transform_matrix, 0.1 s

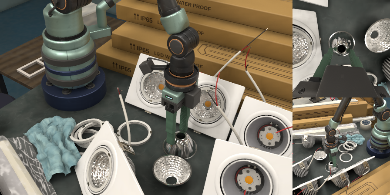R 312 141 42, 1 1 -100, 41 -91 0, 42. Camera 762 -181 581, -69 37 -62, 47 88 0
matrix: 0.911 0.413 0.012 0.312 0.413 -0.911 0.005 0.141 0.013 0.000 -1.000 0.042; gripper: 0.042

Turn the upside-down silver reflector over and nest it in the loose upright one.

matrix: 0.911 0.413 0.012 0.312 0.413 -0.911 0.006 0.141 0.014 0.000 -1.000 0.040; gripper: 0.070
